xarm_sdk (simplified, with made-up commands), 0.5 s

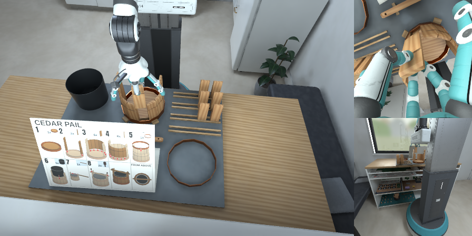R 635 -7 1100, 0 0 -100, -98 -19 1, 8, tips 0 -13 146, 89 -29 145, 7 9 146, -6 9 146, -90 -29 145. Base. Camera 1164 150 1704, -56 -1 -83, -3 100 2
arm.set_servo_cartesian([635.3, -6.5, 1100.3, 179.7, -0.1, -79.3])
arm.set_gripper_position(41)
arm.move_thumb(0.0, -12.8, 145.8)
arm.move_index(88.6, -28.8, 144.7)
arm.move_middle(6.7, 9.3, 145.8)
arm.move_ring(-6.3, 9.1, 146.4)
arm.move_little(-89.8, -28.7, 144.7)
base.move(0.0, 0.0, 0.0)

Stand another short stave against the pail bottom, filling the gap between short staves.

arm.set_servo_cartesian([634.0, -8.5, 1000.6, 180.1, 0.0, -80.7])
arm.set_gripper_position(0)
arm.move_thumb(0.0, -1.1, 138.8)
arm.move_index(89.3, -29.2, 144.8)
arm.move_middle(1.4, 1.4, 139.9)
arm.move_ring(-1.3, -1.9, 139.4)
arm.move_little(-88.8, -28.7, 144.7)
